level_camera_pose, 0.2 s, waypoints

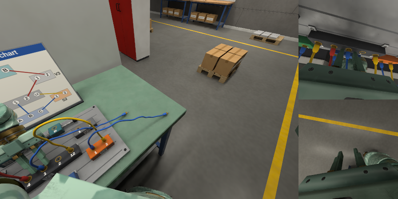R 455 322 94, 39 91 -15, -38 0 -93, 34. L -387 436 85, 48 73 -50, 72 0 69, 27. Base. Head 12 47. Camera 501, 0 74 68, 100 0 0
R614581273539591485462500407034 L403609271548573450572500569027 B500500500 E500500

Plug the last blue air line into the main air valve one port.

L403609271547573450572500569029
